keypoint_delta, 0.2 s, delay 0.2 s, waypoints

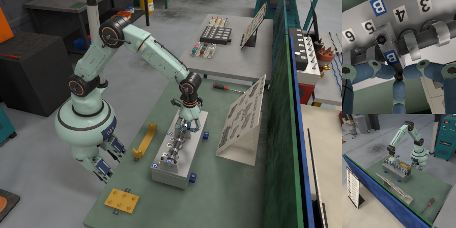R 65 770 765, 0 100 0, 94 0 35, 15, tips 0 -16 133, 14 7 133, -14 8 133. Base. Camera 945, -1 66 75, 100 2 0

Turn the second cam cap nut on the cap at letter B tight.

R500500500511501486490501515t500501500i500500500m500500500 B500500500
